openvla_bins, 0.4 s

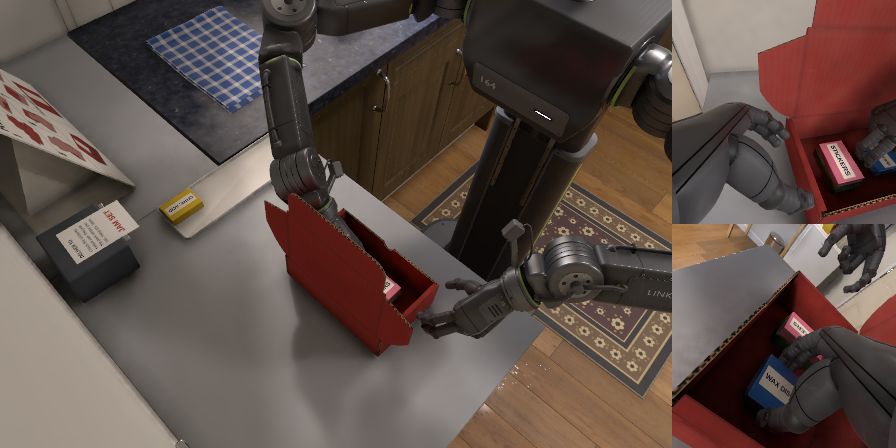R 16 72 948, -2 57 82, 71 58 -39, 46, tips 13 9 104, 20 68 105, 6 68 105, -8 36 47, -18 35 43. L 156 119 823, -48 3 87, 64 -67 37, 58, tips 12 -4 105, 20 -75 105, 5 -74 105, -8 -34 55, -18 -33 50. Base. Camera 841, 2 -57 -82

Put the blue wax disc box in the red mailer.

128 128 129 127 127 128 166 127 111 130 129 138 129 129 138 130 128 128 128 128 128 128 128 128 128 128 128 128 183 128 128 128 128 128 128 128 128 128 128 128 128 128 128 128 128 128 128
